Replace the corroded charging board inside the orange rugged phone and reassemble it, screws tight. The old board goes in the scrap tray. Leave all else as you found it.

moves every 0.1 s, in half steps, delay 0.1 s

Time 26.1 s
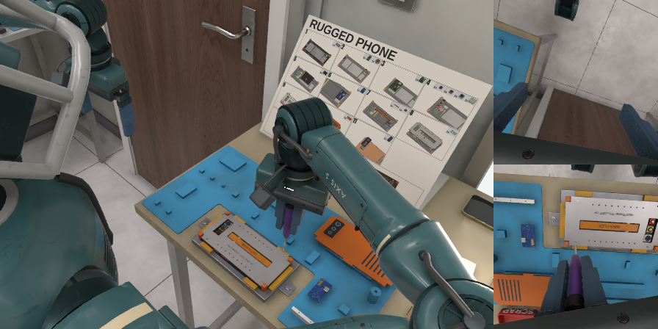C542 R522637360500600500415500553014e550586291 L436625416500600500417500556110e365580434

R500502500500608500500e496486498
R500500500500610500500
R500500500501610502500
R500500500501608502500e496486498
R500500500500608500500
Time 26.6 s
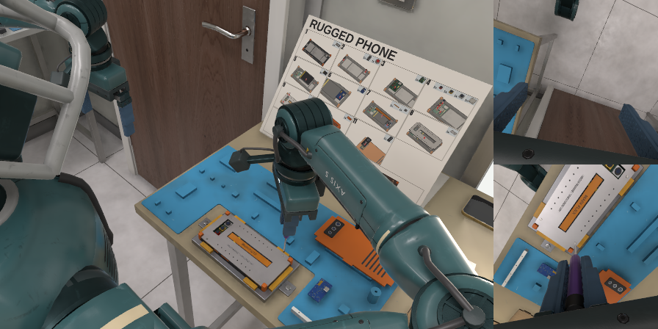C542 R522637360500600500488500599014e549584290 L436625416500600500417500556110e365580434

R500500500500608500500
R500502500500610500500e494484499
R500500500500608500500
R500498500500608500500
R500500500500610500500e493482498
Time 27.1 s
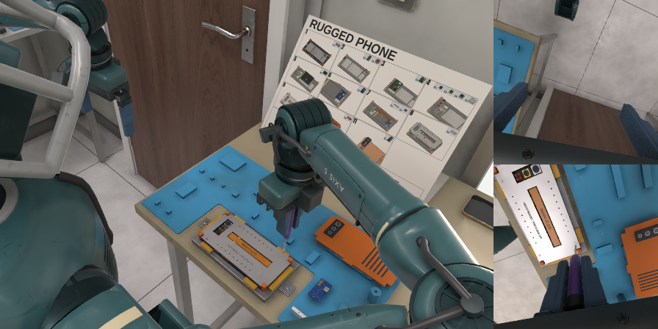C542 R522637360500600500582500557014e548579290 L436625416500600500417500556110e365580434

R500500500500610500500
R500500500500610500500
R500500500501608502500e492482499
R502500499500608500500
R500500500500608500500
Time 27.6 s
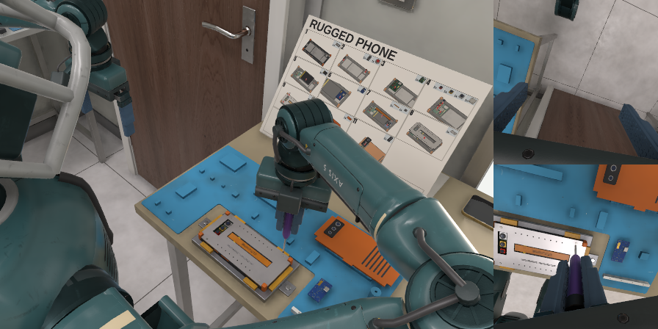C542 R522638360499600500592501461014e546575289 L436625416500600500417500556110e365580434

R500500500500610500500
R500500500500608500500e488478501
R500500500500610500500
R500500500500608500500
R500500500500608500500e487476502
